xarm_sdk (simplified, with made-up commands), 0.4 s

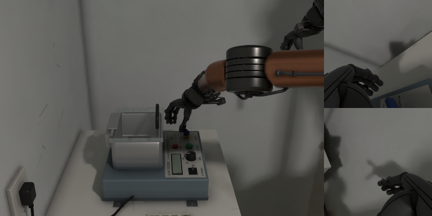R 519 78 1164, 0 0 -100, 100 0 0, 81, tips 13 -10 103, 18 89 104, 3 90 105, -11 90 102. L 608 425 952, 5 18 -98, -98 -19 -9, 42, tips 5 -11 104, 18 -66 105, 3 -66 105, -10 -66 102. Camera -371 840 1501, 85 -31 -42, -35 -94 -1
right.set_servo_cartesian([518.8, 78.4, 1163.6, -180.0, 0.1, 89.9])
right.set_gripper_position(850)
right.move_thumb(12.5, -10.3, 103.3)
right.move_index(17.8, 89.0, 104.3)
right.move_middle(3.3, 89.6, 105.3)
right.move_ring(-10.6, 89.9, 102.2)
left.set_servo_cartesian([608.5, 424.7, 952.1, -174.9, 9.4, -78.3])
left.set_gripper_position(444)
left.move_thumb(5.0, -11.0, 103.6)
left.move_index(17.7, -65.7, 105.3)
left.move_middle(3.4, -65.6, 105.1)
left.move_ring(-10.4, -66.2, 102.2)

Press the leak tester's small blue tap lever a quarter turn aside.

right.set_servo_cartesian([518.6, 77.2, 1163.8, -180.0, 0.0, 89.9])
left.set_servo_cartesian([608.4, 408.0, 954.3, -174.1, 9.3, -75.5])
left.set_gripper_position(367)
left.move_thumb(19.1, -17.9, 104.2)
left.move_index(17.6, -65.2, 105.8)
left.move_middle(3.4, -66.2, 105.2)
left.move_ring(-10.4, -66.0, 102.2)
